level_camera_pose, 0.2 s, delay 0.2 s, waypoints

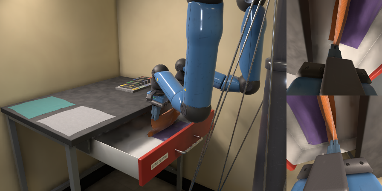R 166 440 1234, -12 99 10, -77 -15 62, 2. L 45 441 1086, -11 99 10, 77 15 -63, 2. Base. Camera 1210, -1 29 96, 100 3 0
R541610559488599510423485562002 L511610522489599510577515437002 B500500500

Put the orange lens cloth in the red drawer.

R546616555489599509423485562000 L516616518492599507577511437003
